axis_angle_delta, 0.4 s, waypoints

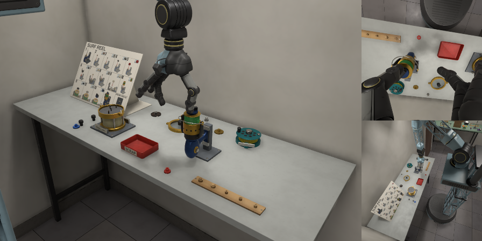R 505 -220 222, 0 0 -100, -8 100 0, 85, tips 0 -58 176, 30 124 157, 0 50 178, -30 123 158. Base. Camera -221 -830 619, 70 56 -44, 63 -78 0

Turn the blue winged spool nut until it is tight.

position: 2.6 1.7 -0.1; rotation: 0.84 0.54 -0.02 0.2; gripper: 7.6; thumb: 0.0 0.9 -0.1; middle: 0.0 0.0 0.0; ring: 0.0 0.2 -0.1
base: 0.0 0.0 0.0
